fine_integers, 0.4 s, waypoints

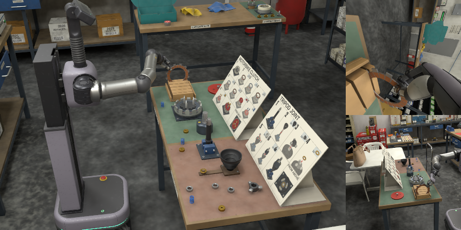R 537 268 126, 71 0 -71, -3 100 -3, 0, tips 13 33 104, 20 44 106, 5 44 105, -8 34 51. Base. Camera 283 -1896 1123, 10 85 -52, 99 -13 -2
53673,26779,12639,-522,23558,-196,0,1252,3290,10393,2022,4374,10572,456,4422,10470,-829,3413,5130,0,0,0

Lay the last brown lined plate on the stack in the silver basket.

53678,26734,19200,-522,23549,-191,45,1363,4607,9895,1824,3670,10284,435,3839,10181,-828,3411,4872,0,5,0
